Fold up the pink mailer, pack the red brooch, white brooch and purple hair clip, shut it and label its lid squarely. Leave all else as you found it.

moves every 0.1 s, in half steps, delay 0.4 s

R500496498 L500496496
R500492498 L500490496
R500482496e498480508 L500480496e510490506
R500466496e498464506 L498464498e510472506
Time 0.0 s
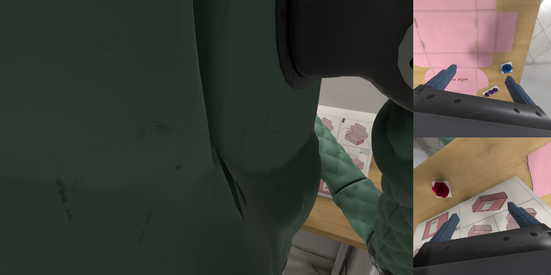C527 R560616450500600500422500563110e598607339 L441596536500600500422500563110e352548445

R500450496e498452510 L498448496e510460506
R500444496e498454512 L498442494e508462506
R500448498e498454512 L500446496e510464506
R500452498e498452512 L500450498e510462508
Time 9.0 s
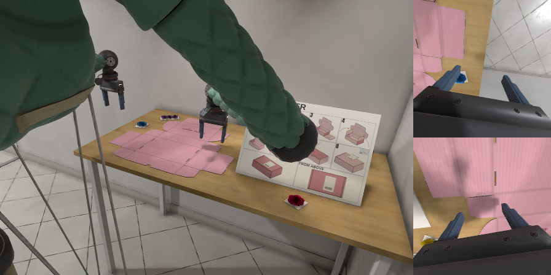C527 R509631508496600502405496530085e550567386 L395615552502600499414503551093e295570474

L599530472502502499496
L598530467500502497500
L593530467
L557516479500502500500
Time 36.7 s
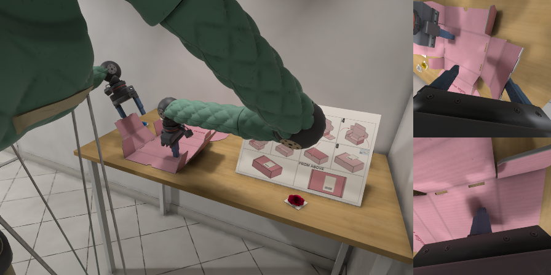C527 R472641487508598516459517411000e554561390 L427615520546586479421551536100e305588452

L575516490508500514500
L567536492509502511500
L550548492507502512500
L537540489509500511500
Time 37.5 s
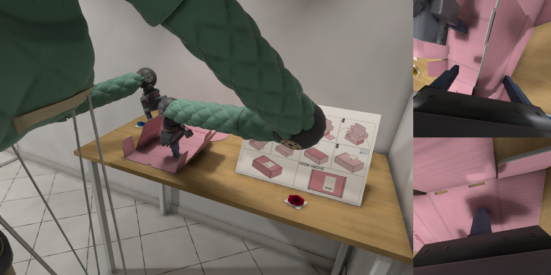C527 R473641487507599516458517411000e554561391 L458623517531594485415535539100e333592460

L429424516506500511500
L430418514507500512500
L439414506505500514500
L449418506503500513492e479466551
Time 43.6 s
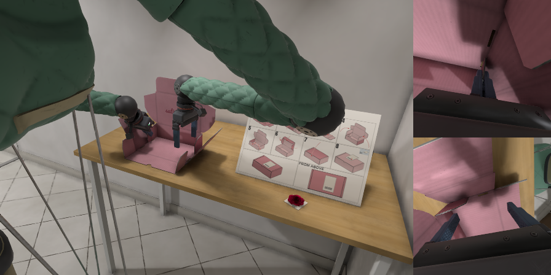C527 R483622485498600495450495413110e562552390 L440633520527578556410500543002e302564486

hold
hold
hold
hold
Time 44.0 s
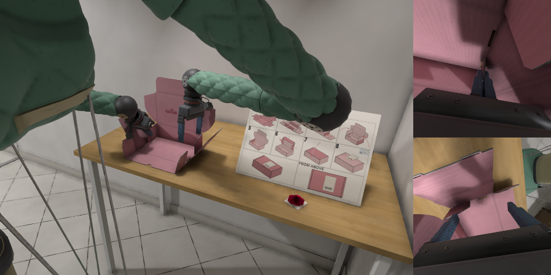C527 R487617484495599489448488415110e565549389 L440633520527578557410500543002e302564486

R500500500
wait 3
R496508495
R495520494
R496532495
R499534498
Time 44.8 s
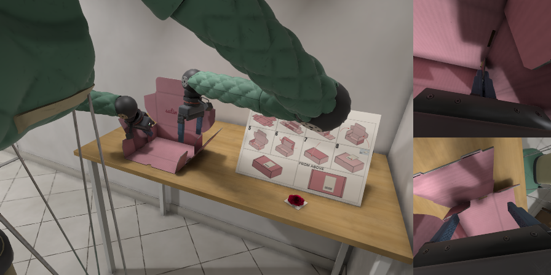C527 R486618484495599489448488415110e565549390 L440633520527578556410500543002e302564486

R500524497
hold
hold
hold
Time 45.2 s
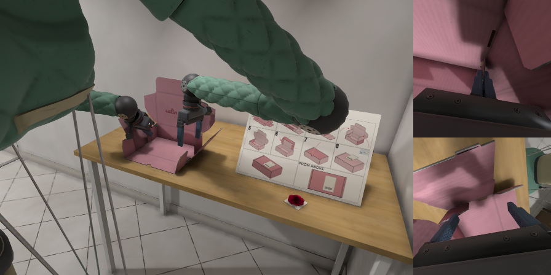C527 R486623483495599489448488415109e564550389 L440633520527578556410500543002e302564486

L500502503
L500496503498500501518
hold
R499510496
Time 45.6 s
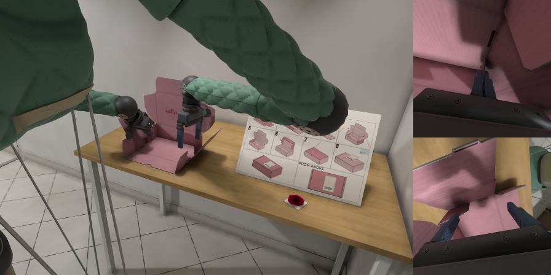C527 R486623483496600491448491415109e563551389 L440633520527578556410500543002e302564486

L499496498
hold
hold
L500490497500500500510
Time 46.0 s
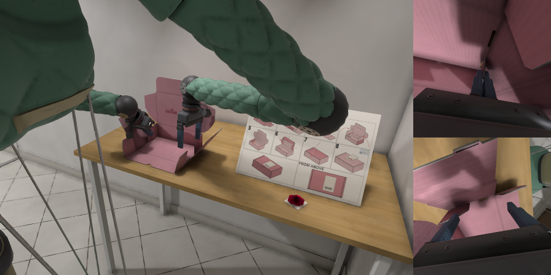C527 R486623484496600492448491415108e563551389 L440633521527578556410500543014e302564487

L497460492e499486516
L493426485500500500504e490478520
L484412469508500497500e477480510
L477422450515500493508e468490492
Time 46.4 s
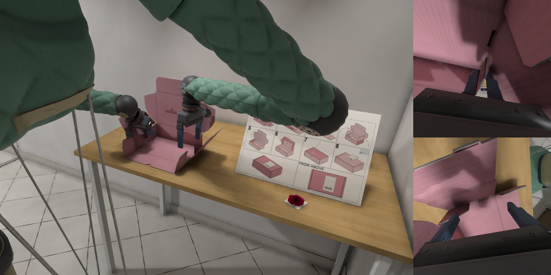C527 R486623484496600492448491415109e563551389 L440632521527579556410500543029e302564487

L465442431518500491500e459498476
L459462420518500491508e456506463
L453494415518500491500e455512454
L454520417520500490504e458518449
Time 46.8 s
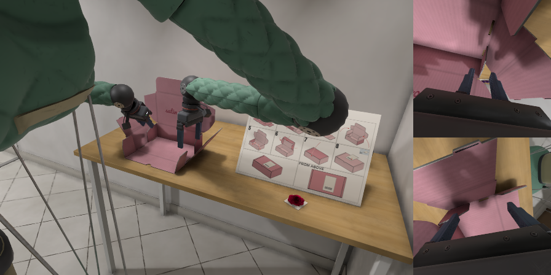C527 R486623484496600492448491415108e564551389 L438619517528576558410500543042e299560489

L454542427520500490500e461520446
L458554436518500491493e470520448
L475560461e488520461
L491564482504500499500e505520476
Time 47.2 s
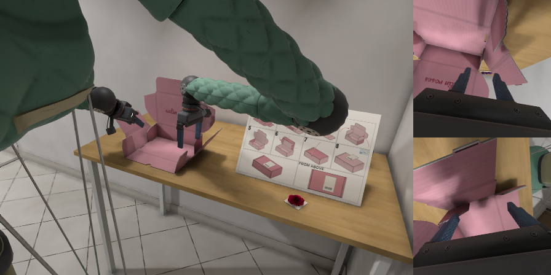C527 R486623484496600492448491415109e563551389 L430613501533566567410500543054e290561482

L502540499e510512493
L502516499e507504500
hold
hold
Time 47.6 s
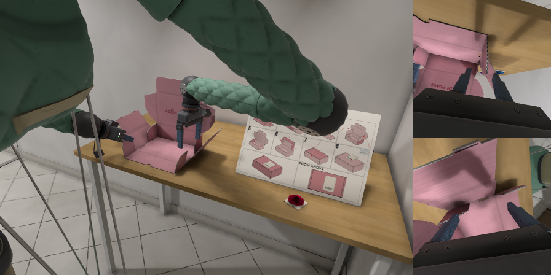C527 R486623484496600492448491415109e563551389 L423625490536558574410500543047e283565471

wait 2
L504496499498500501481
L509496498498502501467
L509496498
L506500498
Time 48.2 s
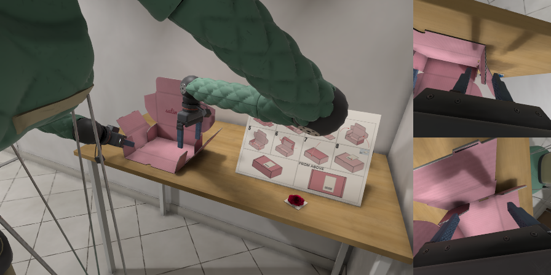C527 R486623484496600492448491415109e563551389 L423629490535557574410500543047e284566470

L505500496
L503498498500500500486
hold
L500498497
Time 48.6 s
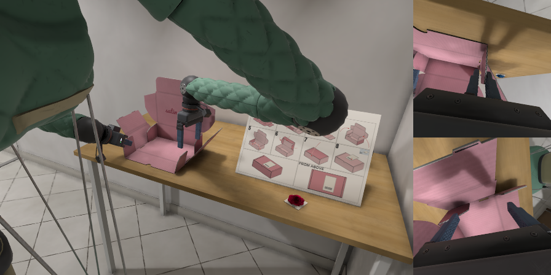C527 R486623484496600492448491415109e563551389 L424628490536558573410500544014e284566470

hold
hold
hold
L501494502492500503500
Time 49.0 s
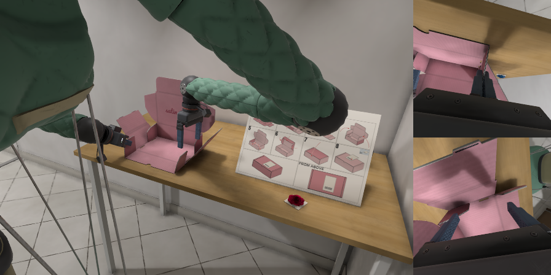C527 R486623484496600492448491415109e563551389 L425629490536558573410500544002e285567470

L505492509480500510500
L507488515469500516500
L508488517468500517500e525480546
L509490515465498517500e528480546
L509492515465498517500e530482545
L511492517467498516500
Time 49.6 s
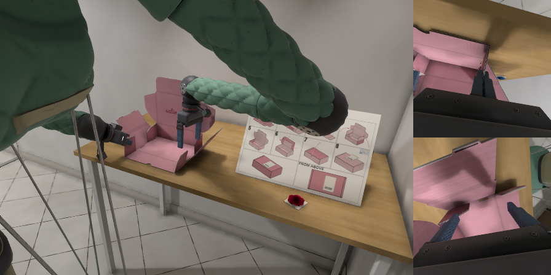C527 R486623484496600492448491415109e563551389 L425628491534564569410500544002e286566472

L511494517467500516500
L511494517465498517500
L512496519465498517500
L512498519467498516500
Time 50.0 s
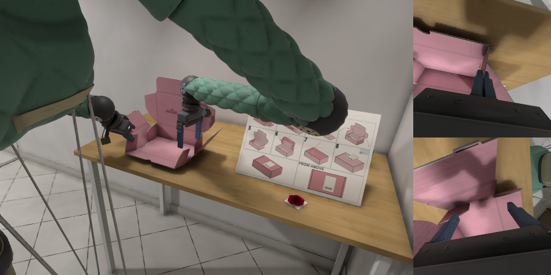C527 R486623484496600492448491415109e563551389 L427627494525582551410500544002e290562481

L512500519467498516500
L512502516468498517500e547494532
L513504517466498518500
L512508519468498517500
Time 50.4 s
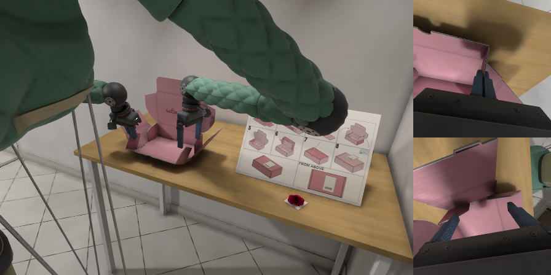C527 R486623484496600492448491415109e563551389 L429626498514594529411500545002e296559488

L511510517467498516500
L511514517474498512500
L511522517
L512530519
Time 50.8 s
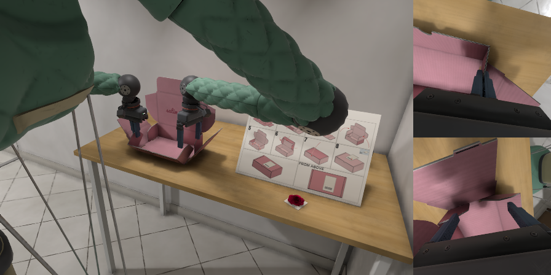C527 R486623484496600492448491415109e563551389 L430626501502600506411499545002e304557494

L512536519
L512544519
L512554519
L508552514
